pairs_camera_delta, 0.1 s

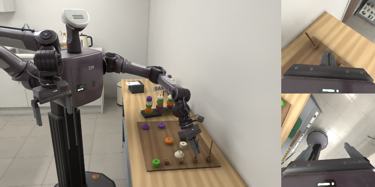R -314 83 774, -3 92 39, -62 28 -73, 110. L 267 275 996, 35 93 -8, -75 23 -62, 3. Base. Camera 702, 3 -92 -38

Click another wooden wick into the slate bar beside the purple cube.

R: position x=+0 y=+0 z=+0 rotation rx=-0.1 ry=+0.0 rz=+0.0 | L: position x=+1 y=-25 z=-8 rotation rx=+0.1 ry=-0.5 rz=-0.2 grip=-3 | base forward=+0 left=+0 turn_left=+0.0
